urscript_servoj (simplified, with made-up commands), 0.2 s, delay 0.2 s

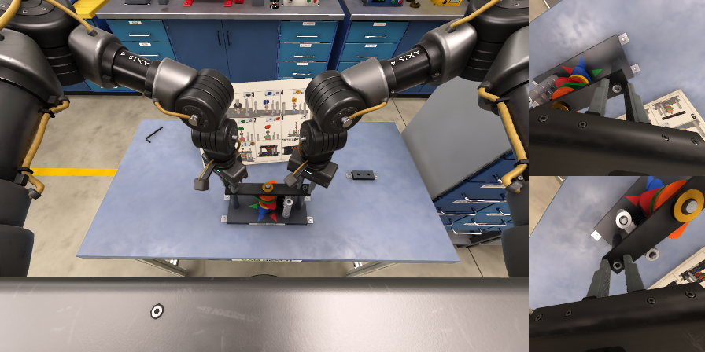R joints 103 14 -116 122 -65 -1 -134, 412 -117 1010, 0 0 -100, 51 86 0, 22. L joints 101 13 -112 120 -67 0 156, 415 99 1011, 0 0 -100, 63 78 0, 25. Torso joints 839. Base. Head 0 57. Camera 120 0 1521, 54 0 -84, 0 -100 0
right: servoj([1.7986, 0.2488, -2.0160, 2.1303, -1.1313, -0.0090, -2.3460])
right: rq_move(204)
left: servoj([1.7656, 0.2196, -1.9612, 2.0882, -1.1737, -0.0007, 2.7192])
left: rq_move(197)
set_torso([0.839])
set_base([0.000, 0.000, 0.0000])
set_head([0.0017, 1.0003])

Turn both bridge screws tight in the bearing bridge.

right: servoj([1.8004, 0.2478, -2.0142, 2.1332, -1.1323, -0.0078, -2.3420])
right: rq_move(255)
left: servoj([1.7667, 0.2184, -1.9613, 2.0965, -1.1755, -0.0105, 2.7276])
left: rq_move(255)
set_base([0.000, 0.000, -0.0001])
